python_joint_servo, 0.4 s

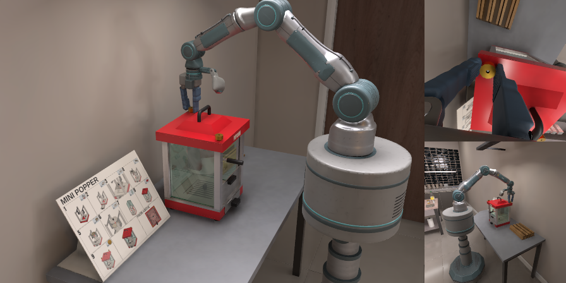R joints -6 45 76 0 59 -93, 688 71 363, 0 -1 -100, -99 -17 0, 28. Torso joints 310. Base. Camera -487 1380 959, 59 -71 -39, -77 -64 0
arm.servo_j([-0.110, 0.793, 1.319, -0.008, 1.030, -1.627])
arm.gripper.move(0.028)
torso.move(0.310)
base.move(0.000, 0.000, 0.000)

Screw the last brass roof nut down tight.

arm.servo_j([-0.123, 0.804, 1.299, -0.003, 1.036, -0.796])
arm.gripper.move(0.000)
